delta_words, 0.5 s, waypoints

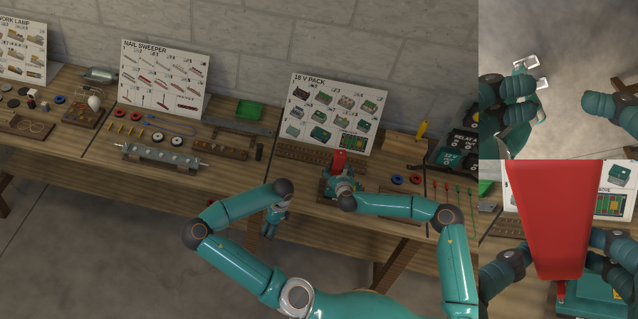R 444 1266 1052, 5 39 92, 100 -2 -5, 35, tips 0 -26 145, 12 27 146, -12 26 146. L 198 1313 806, 0 100 0, 56 0 83, 33, tips 0 26 129, 12 -24 131, -12 -24 131. Base. Camera 1485, 5 76 65, 100 -6 0

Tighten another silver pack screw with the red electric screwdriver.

R right 9 up 16 away 55 tipnear 1 cw 10 close 15t500535483i500467485m500468487 L right 0 tipaway 0 open 1t500500500i500500500m500500500 B500500500
